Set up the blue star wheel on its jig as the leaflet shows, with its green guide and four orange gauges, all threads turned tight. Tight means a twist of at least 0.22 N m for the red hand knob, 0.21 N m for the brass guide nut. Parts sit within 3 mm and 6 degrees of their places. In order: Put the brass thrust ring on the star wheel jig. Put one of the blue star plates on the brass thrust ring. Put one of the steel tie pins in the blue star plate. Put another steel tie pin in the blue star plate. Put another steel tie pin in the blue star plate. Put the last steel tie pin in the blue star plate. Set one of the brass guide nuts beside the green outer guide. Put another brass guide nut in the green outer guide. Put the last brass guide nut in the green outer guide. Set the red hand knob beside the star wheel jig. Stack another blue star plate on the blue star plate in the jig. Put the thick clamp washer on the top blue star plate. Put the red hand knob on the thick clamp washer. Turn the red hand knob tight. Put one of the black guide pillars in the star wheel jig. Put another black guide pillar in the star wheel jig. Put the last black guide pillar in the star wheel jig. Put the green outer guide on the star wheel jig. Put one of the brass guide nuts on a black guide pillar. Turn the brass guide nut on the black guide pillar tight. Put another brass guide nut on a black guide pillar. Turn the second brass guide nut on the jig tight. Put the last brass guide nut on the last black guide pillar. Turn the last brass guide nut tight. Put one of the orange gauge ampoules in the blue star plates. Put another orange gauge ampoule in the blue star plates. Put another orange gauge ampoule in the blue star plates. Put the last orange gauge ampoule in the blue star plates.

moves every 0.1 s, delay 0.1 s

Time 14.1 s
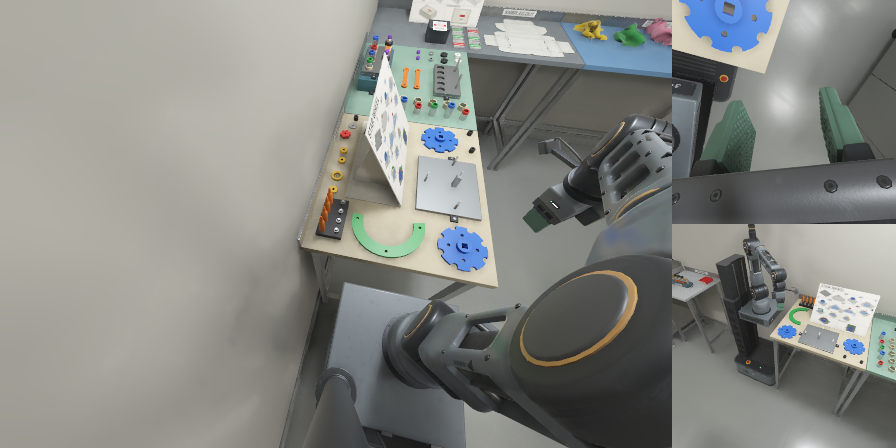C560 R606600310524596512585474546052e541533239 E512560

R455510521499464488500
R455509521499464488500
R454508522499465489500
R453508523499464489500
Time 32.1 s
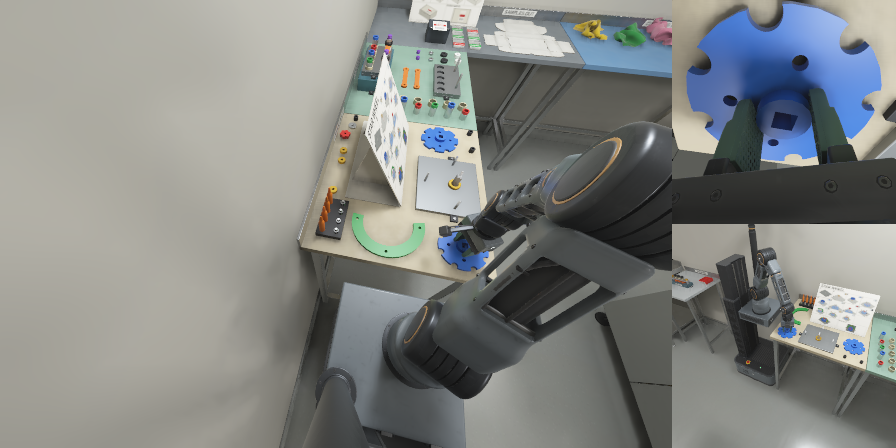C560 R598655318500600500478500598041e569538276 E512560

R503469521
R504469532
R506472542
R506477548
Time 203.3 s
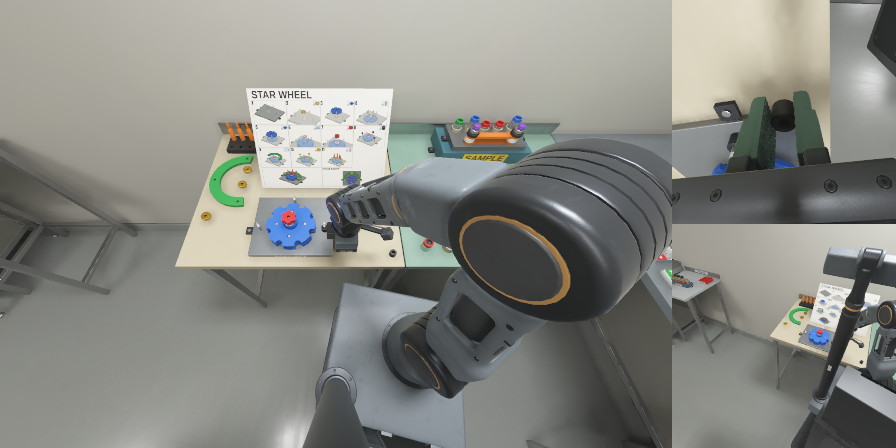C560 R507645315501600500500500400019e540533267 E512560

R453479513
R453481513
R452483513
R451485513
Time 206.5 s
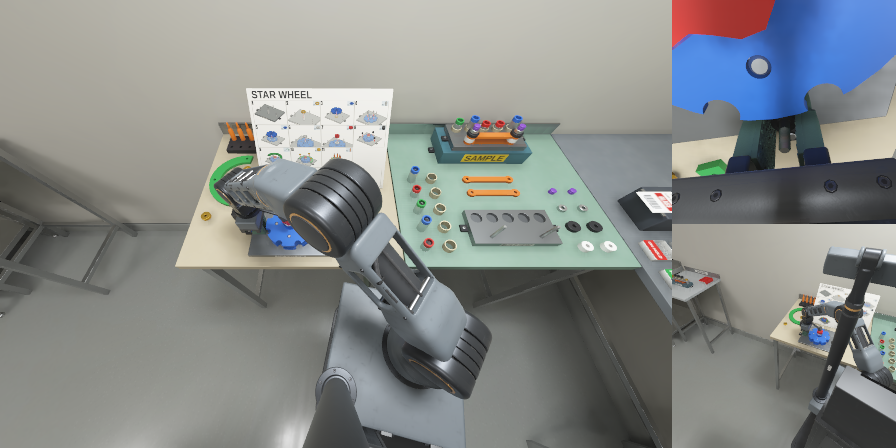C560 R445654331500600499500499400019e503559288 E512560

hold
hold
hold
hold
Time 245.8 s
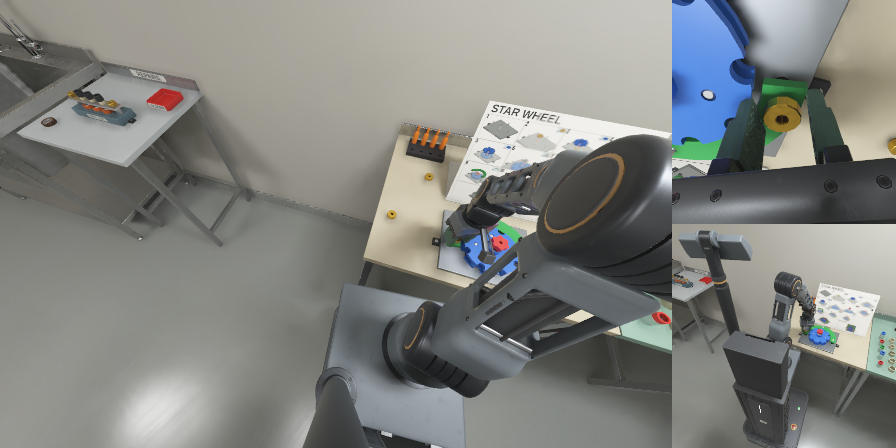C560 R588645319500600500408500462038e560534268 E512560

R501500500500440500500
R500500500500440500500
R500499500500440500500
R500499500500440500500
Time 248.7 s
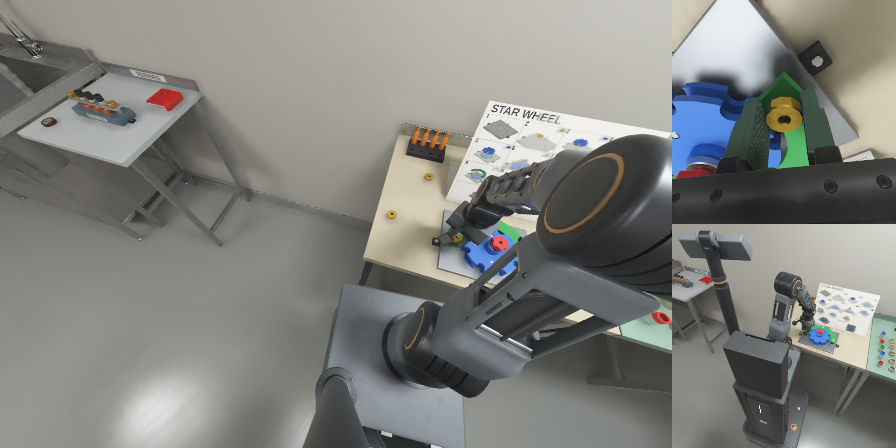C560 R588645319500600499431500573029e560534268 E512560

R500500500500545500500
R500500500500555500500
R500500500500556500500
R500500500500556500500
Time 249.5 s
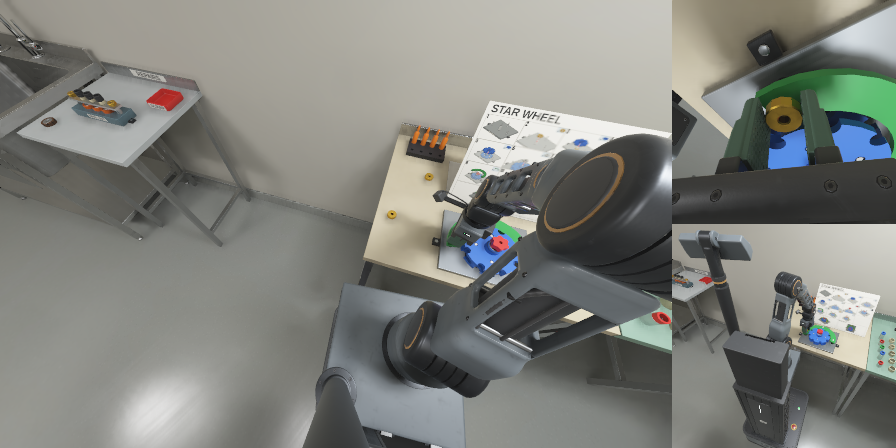C560 R588645320500600499571501570029e560534269 E512560

R500500500500556500500
R500500500500556500500
R500500500500556500500
R500500500500557500500
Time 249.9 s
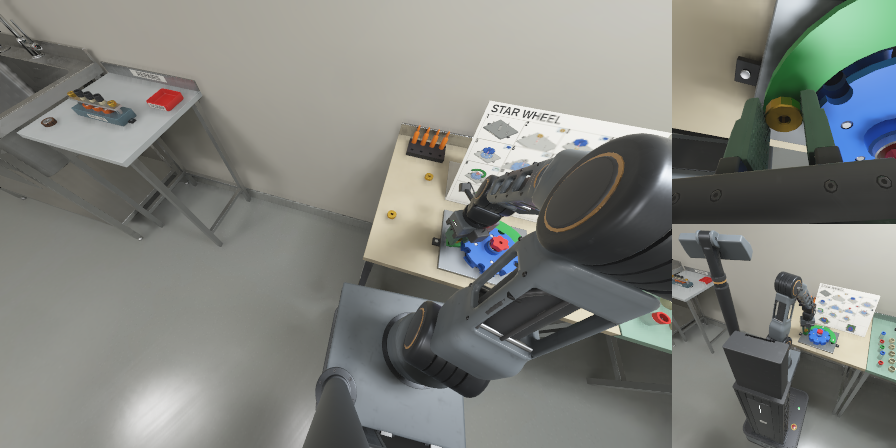C560 R588645320500600500600500495029e560534269 E512560

R500500500500556500500
R500500500500556500500
R500500500500556500500
R500500500500557500500
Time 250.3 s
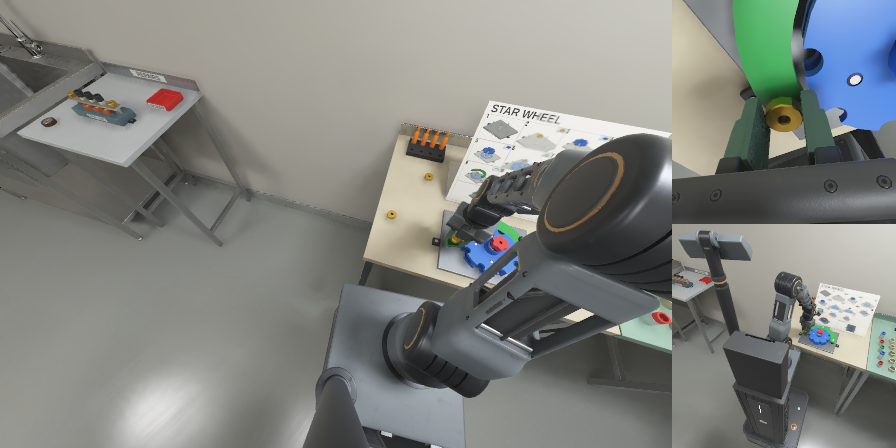C560 R588645320500600500565500424029e560534269 E512560

R499500500500557500500
R499500500500556500500
R499500500500556500500
R499500500500555500500
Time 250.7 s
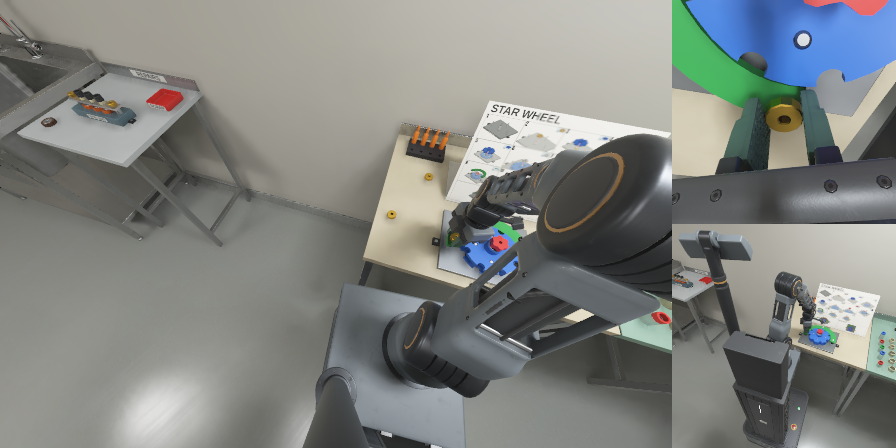C560 R588645320500600500497500400029e560534269 E512560

R499500500500556500500
R499500500500556500500
R499500500500556500500
R500500500500557500500
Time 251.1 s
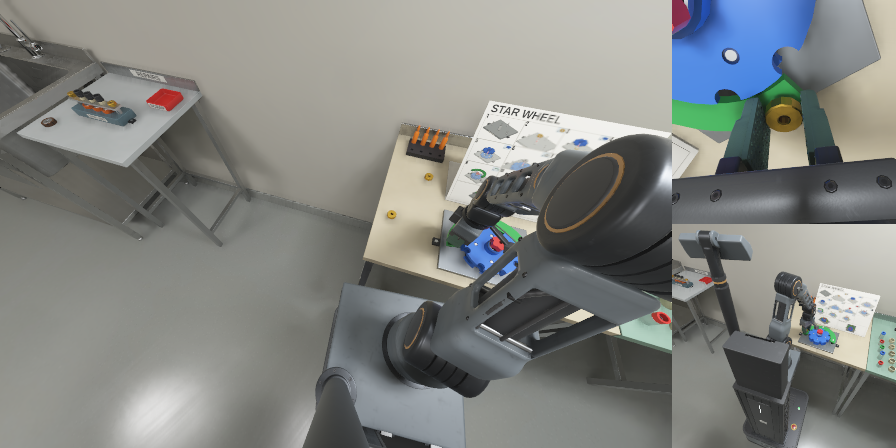C560 R588645319500600500419500442029e560534269 E512560

R500500501500556500500
R500500501500556500500
R500500501500553500510
R500499501500534500508
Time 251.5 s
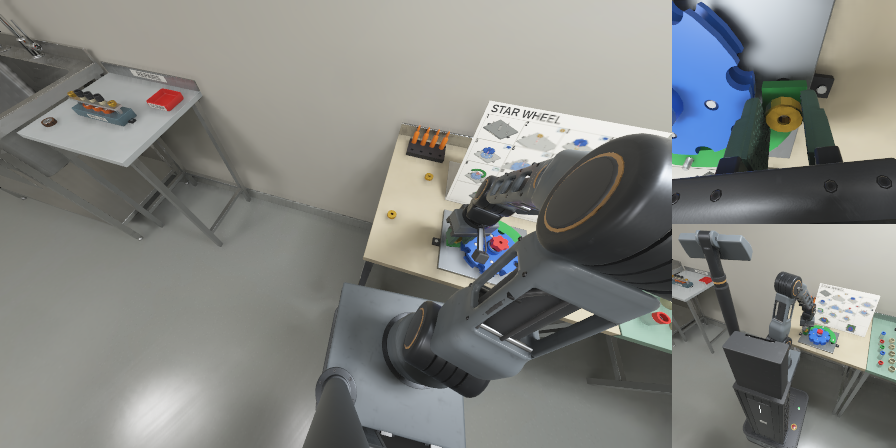C560 R588645319500600499402500519029e560534269 E512560

R500499501500512500500
hold
R500500500
hold
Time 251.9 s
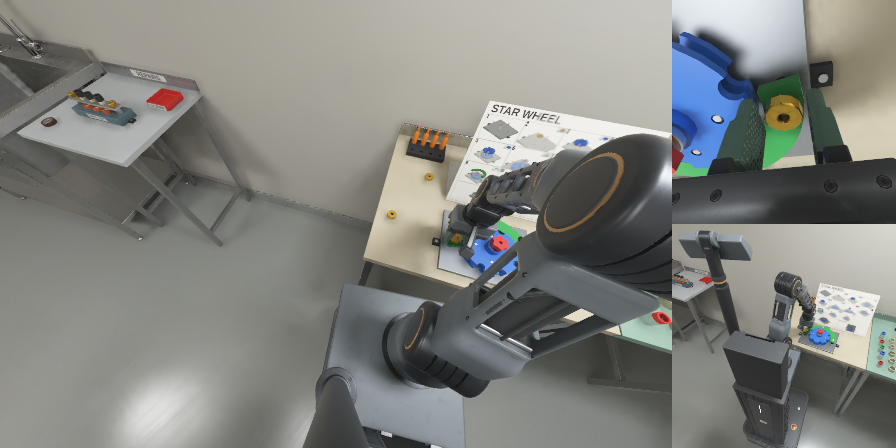C560 R588645320500600499404500529037e560534269 E512560

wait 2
R500500500500476500500
R500500500500451500500
R500499500500440500500
R500499500500439500500
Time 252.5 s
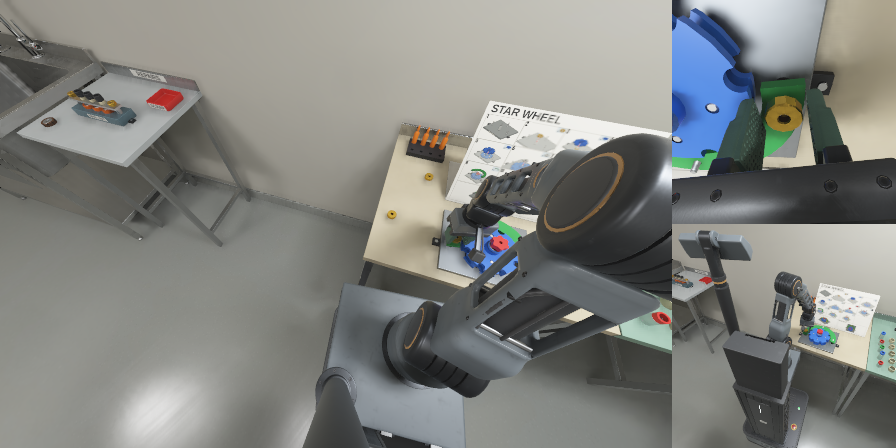C560 R588645319500600500401500485037e560534269 E512560

R500500500500439500500
R500500500500439501500
R500500500500439501500
R500500500500439500500
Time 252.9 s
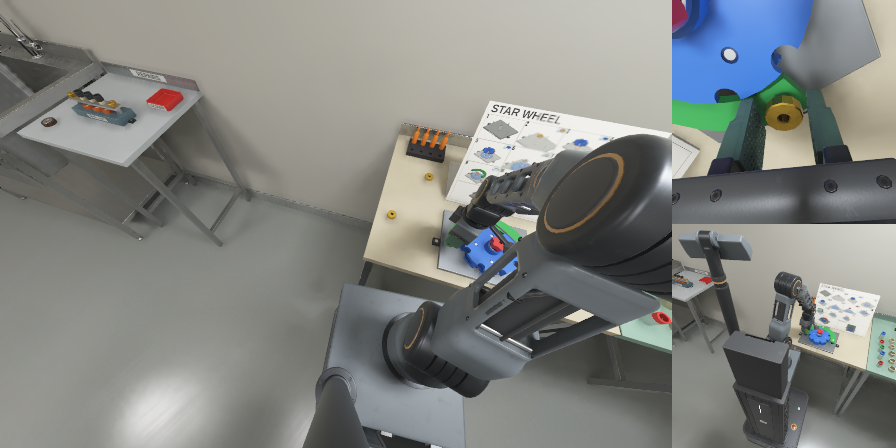C560 R588645319500600500440500420037e560534268 E512560

R500500500500440500500
R500499500500439500500
R500499500500440500500
R500500500500440500500
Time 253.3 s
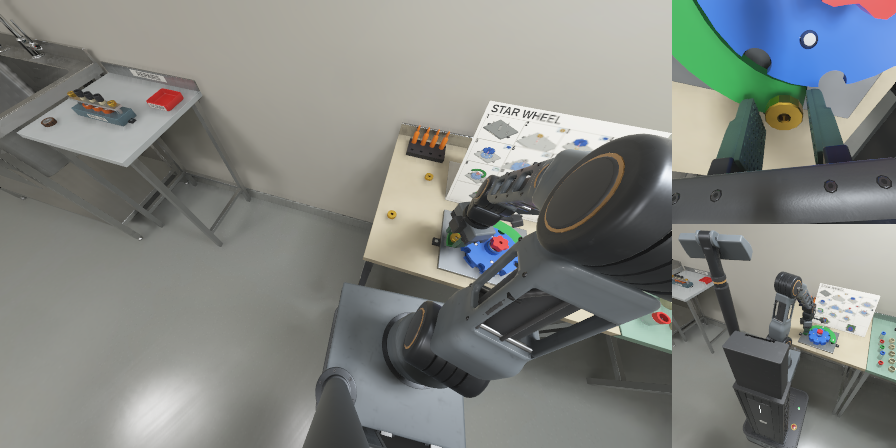C560 R588645319500600500536500407037e560534268 E512560

R500500500500440500500
R500500500500440500500
R500500500500439500500
R500500500500439500500
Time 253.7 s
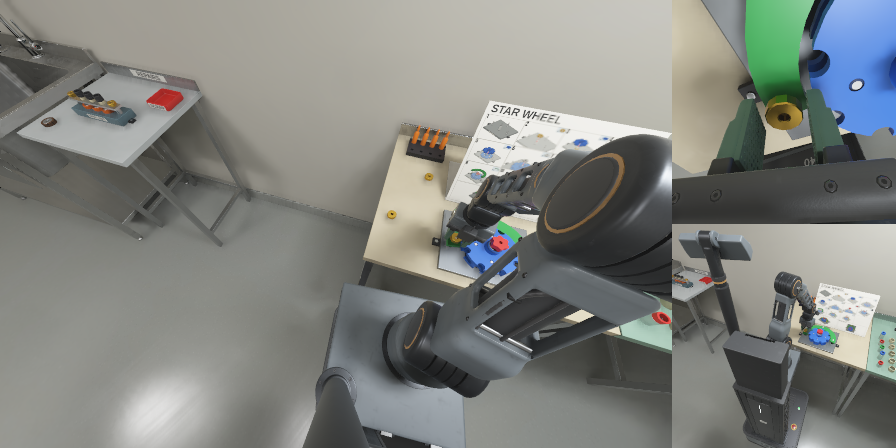C560 R588645319500600500595500468037e560534268 E512560

R500500500500439500500
R500500500500440500500
R500500500500440500500
R500500500500439500500
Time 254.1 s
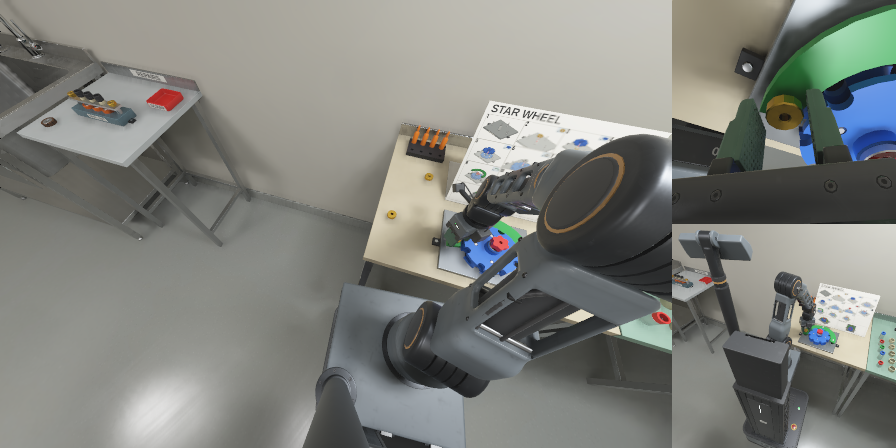C560 R588645319500600499585501553037e560534268 E512560

R500500500500439500500
R500500500500440500500
R500500500500440500500
R500500500500439500500
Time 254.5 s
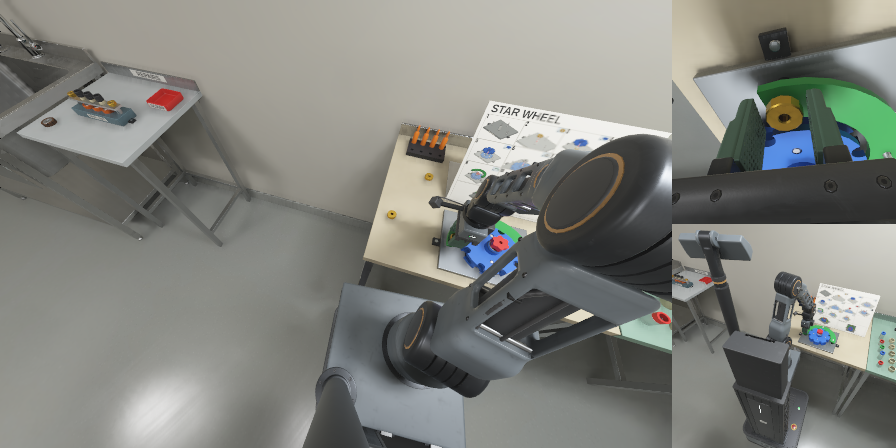C560 R588645319500600499513501599037e560534268 E512560

R500500500500439500500
R500500500500444500463
R500500500500464500500
hold
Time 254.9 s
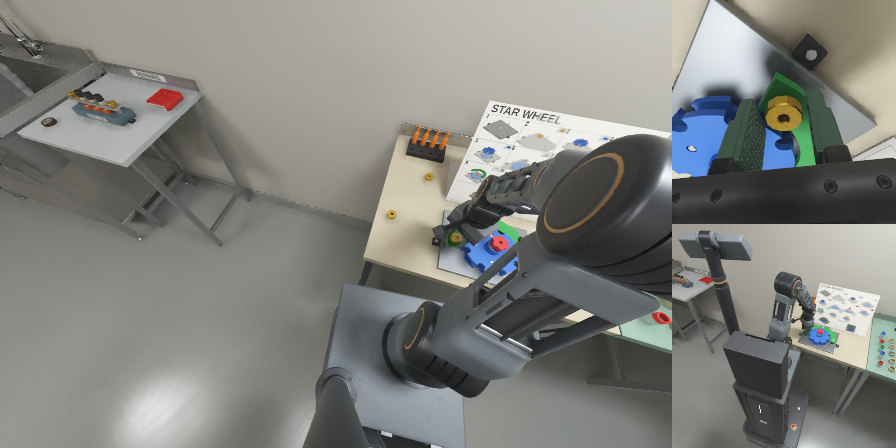C560 R588645319500600499441500581037e560534268 E512560

hold
hold
hold
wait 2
R500500500500524500500
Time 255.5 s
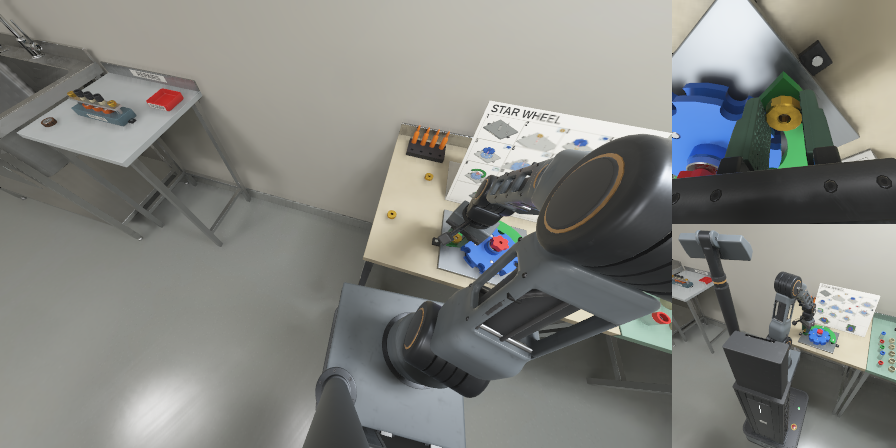C560 R588645319500600499432500573028e560534268 E512560

R500500500500549500500
R500500500500560500500
R500500500500560500500
R500500500500560500500
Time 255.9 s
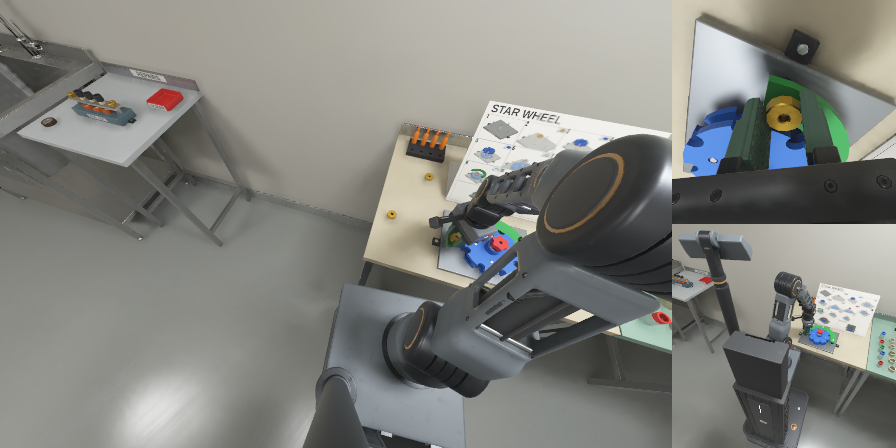C560 R588645319500600499492501600028e560534268 E512560

R500500500500561500500
R500500500500561500500
R500500500500561500500
R500500500500560500500
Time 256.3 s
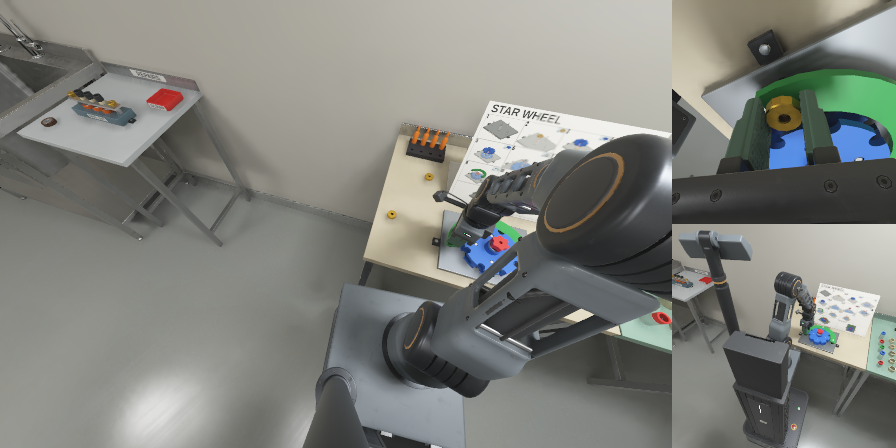C560 R588645319500600499564501576028e560534269 E512560

R500500500500560500500
R500500500500561500500
R500500500500561500500
R500500500500561500500
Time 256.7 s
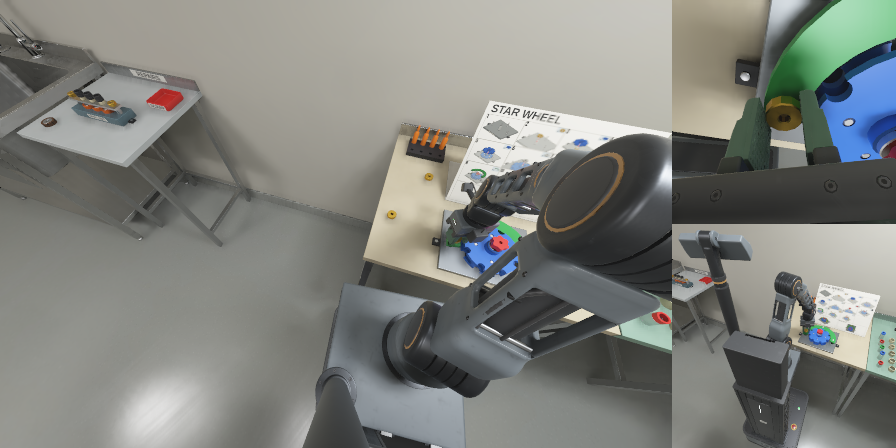C560 R588645320499600500599501488028e560534269 E512560

R500500500500561500500
R500500500500560500500
R500500500500560500500
R499500500500561500500
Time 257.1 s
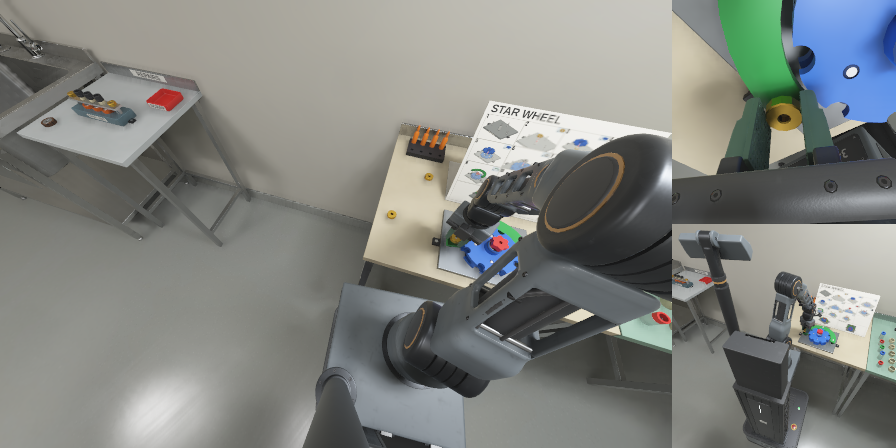C560 R588645320500600500553500415028e560534269 E512560

R499500500500561500500
R500500500500560500500
R500500500500561500500
R500500500500560500500
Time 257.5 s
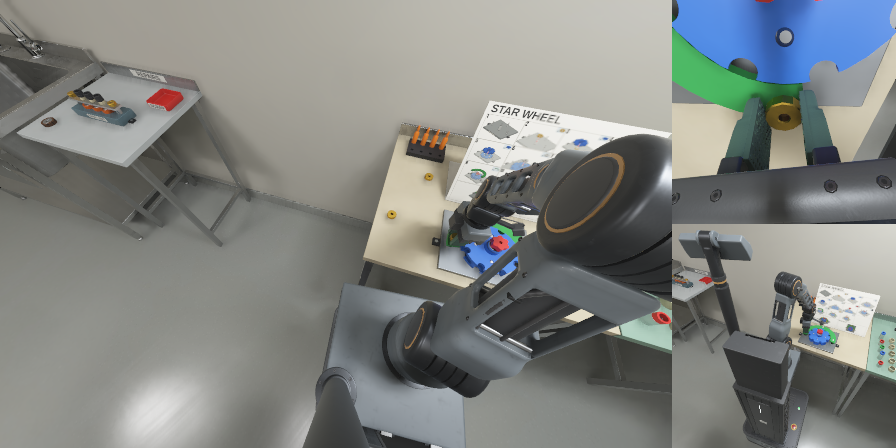C560 R588645319500600500468500405027e560534269 E512560

R500500500500561500500
R500500500500561500500
R500500500500561500500
R500500500500561500500
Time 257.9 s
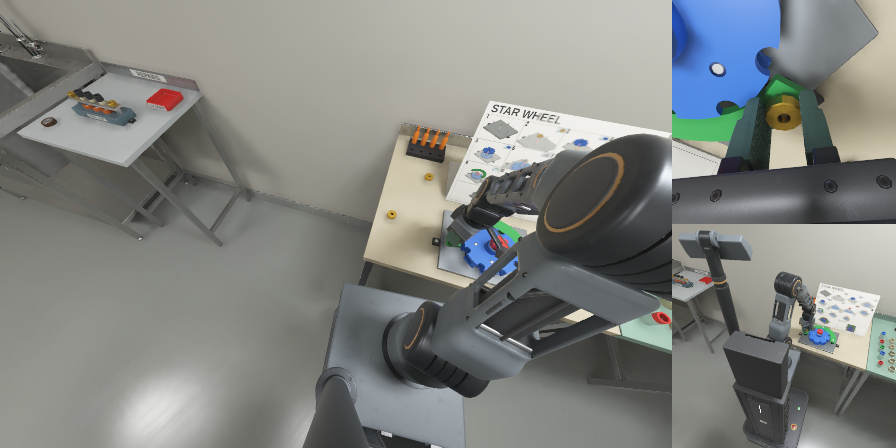C560 R588645319500600500411500455027e560534269 E512560

R500500500500556500510
R500500500500536500500
R500500500500514500500
hold
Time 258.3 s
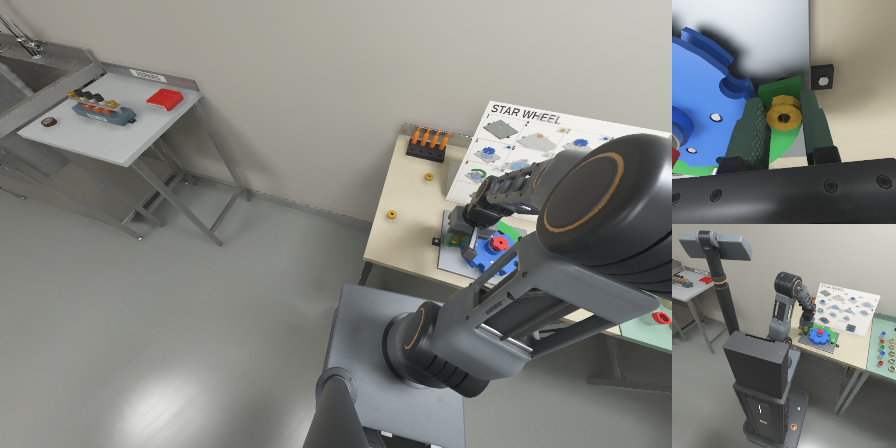C560 R588645319500600499404500527032e560534269 E512560

hold
hold
R500499500500477500500
R500499500500453500500
R500500500500443500500
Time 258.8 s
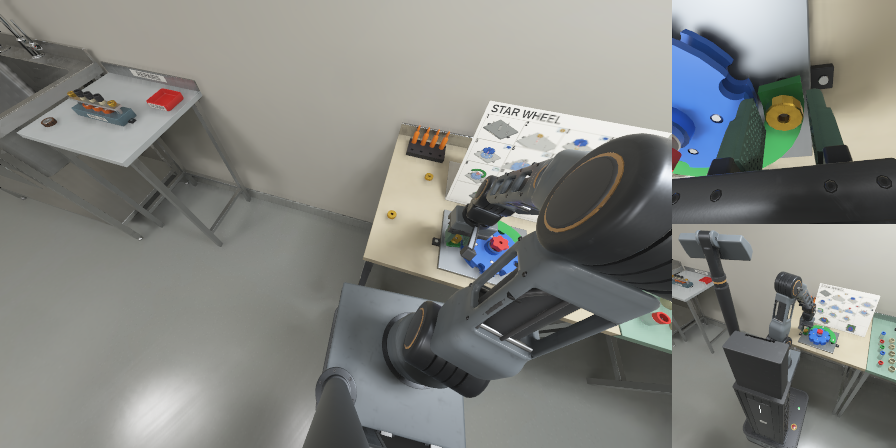C560 R588645319500600499401500517037e560534269 E512560

R500500500500443500500
R500500500500442500500
R500500500500443500500
R500500500500442500500
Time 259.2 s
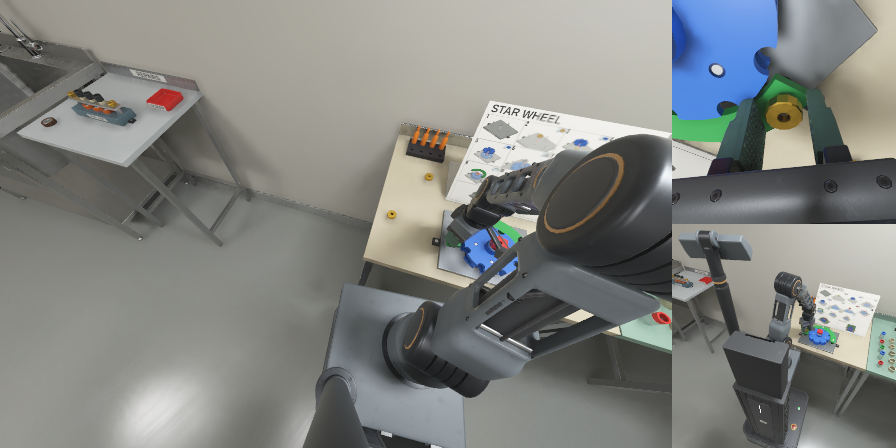C560 R588645319500600500428500430037e560534268 E512560

R500500500500442500500
R500499500500443500500
R500499500500443500500
R500500500499442500500
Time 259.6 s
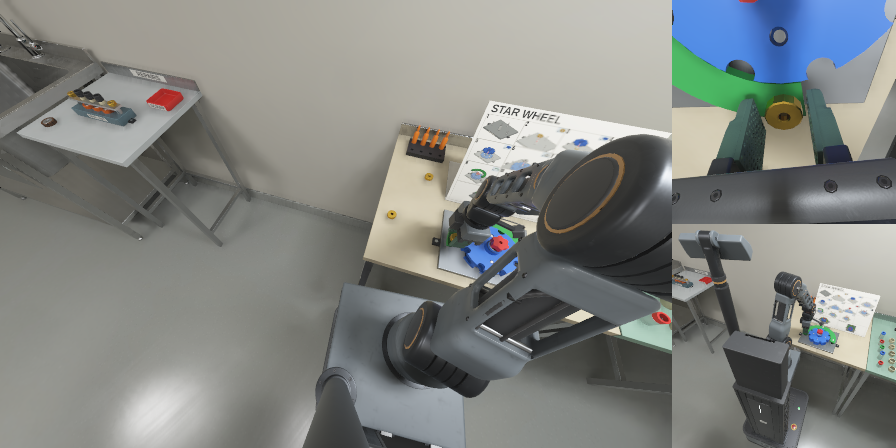C560 R588645319500600500494500400037e560534268 E512560

R500500500499442500500
R500500500500442500500
R500500500500442500500
R500500500500442500500
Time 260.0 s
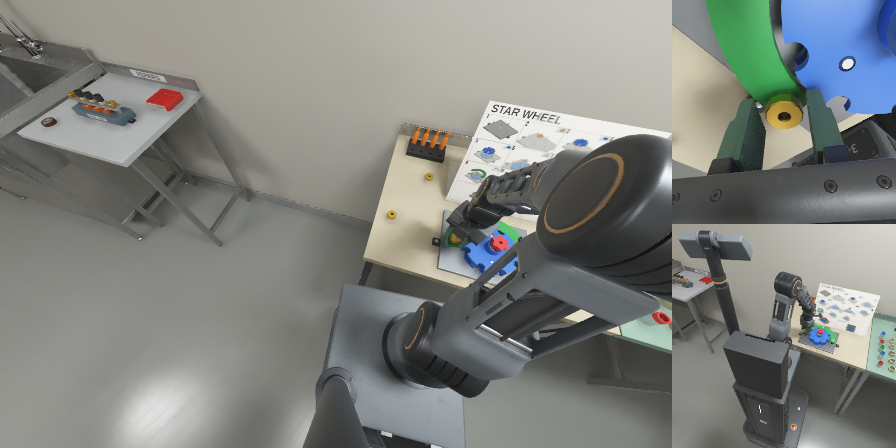C560 R588645319500600500571500429037e560534268 E512560

R500500500500443500500
R500500500500443500500
R500500500500442500500
R500500500500442500500
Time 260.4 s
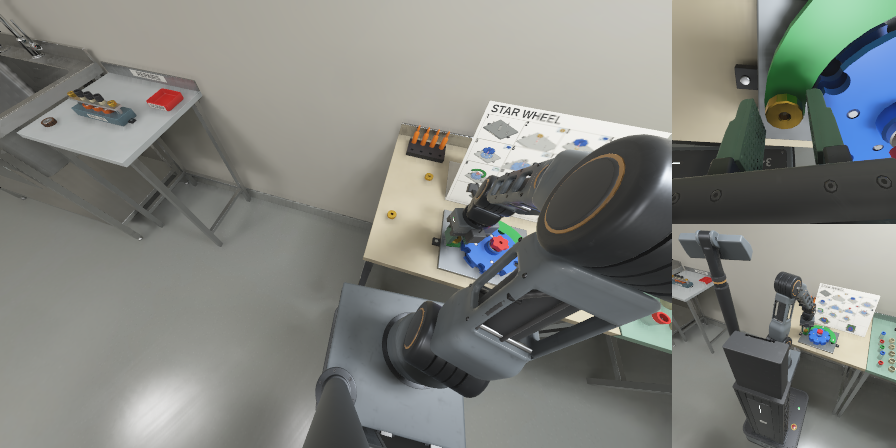C560 R588645319500600500599500517037e560534268 E512560

R500500500500442500500
R500500500500443500500
R500500500500443500500
R500500500500442500500
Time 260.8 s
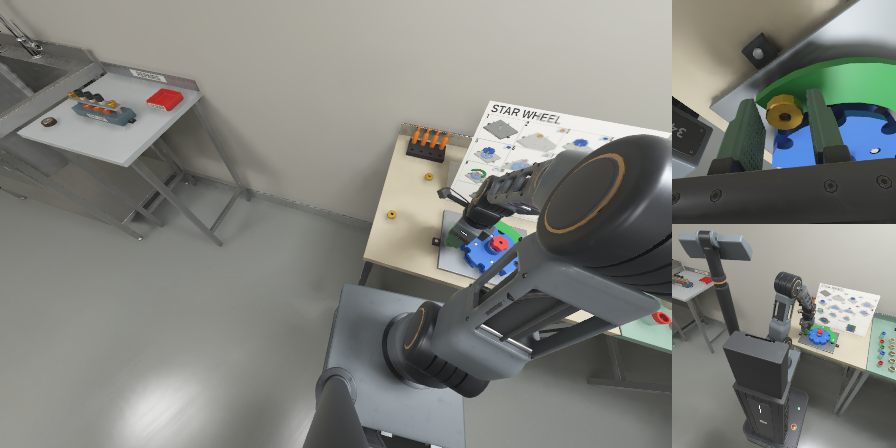C560 R588645319500600500562500579037e560534268 E512560

R501500500500443500500
R501500500500443500500
R500500500500446500463
R500500500500465500500
